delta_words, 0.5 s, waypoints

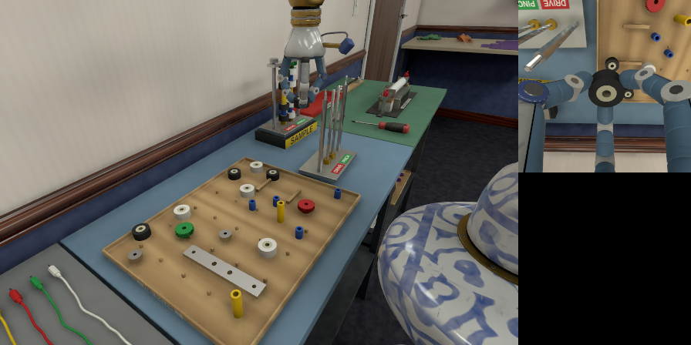R 90 209 657, 0 100 0, -90 0 -44, 31, tips 0 -22 147, 21 12 146, -20 12 146. Base. Camera 1220, -2 52 85, 100 4 0

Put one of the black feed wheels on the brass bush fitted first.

R right 72 up 43 away 66 cw 2 close 14t500509497i489493496m510494496 B500500500
